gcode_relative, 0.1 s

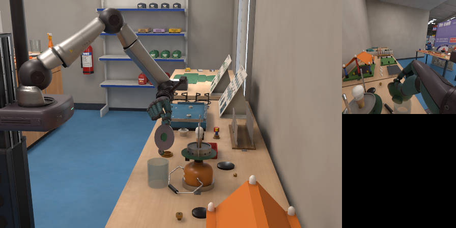R 544 6 232, 37 -65 -66, -56 -72 41, 0, tips 14 40 123, 17 54 125, 6 45 63, -10 42 56, -22 42 51. Base. Camera 679 -1325 632, -9 96 -27, 100 9 0

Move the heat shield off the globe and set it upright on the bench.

G91 G1 X-1.7 Y-2.9 Z2.6 A2.4 B-2.0 C0.3 S0.0
